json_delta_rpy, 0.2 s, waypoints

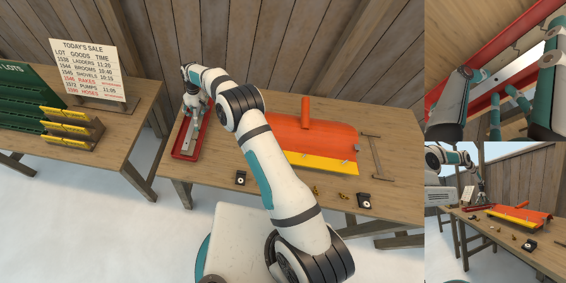R 639 416 62, -1 -1 -100, 3 100 -1, 41, tips 0 -29 147, 113 -37 129, 17 23 146, -17 24 147, -113 -36 129. Base. Camera 12 204 832, 52 10 -85, 20 -98 0

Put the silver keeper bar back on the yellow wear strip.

{"arm": {"position": {"x": 3.2, "y": 11.8, "z": -1.4}, "rotation": {"roll": 0.5, "pitch": -0.2, "yaw": 1.7}, "thumb": {"thumb_x": 0.0, "thumb_y": -0.2, "thumb_z": 0.1}, "index": {"index_x": 0.0, "index_y": -0.1, "index_z": 0.2}, "middle": {"middle_x": 0.1, "middle_y": 0.3, "middle_z": 0.1}, "ring": {"ring_x": -0.2, "ring_y": 0.2, "ring_z": -0.4}, "little": {"little_x": -0.2, "little_y": -0.7, "little_z": 0.3}}, "base": {"forward": 0.1, "left": -0.1, "turn_left": 0.0}}
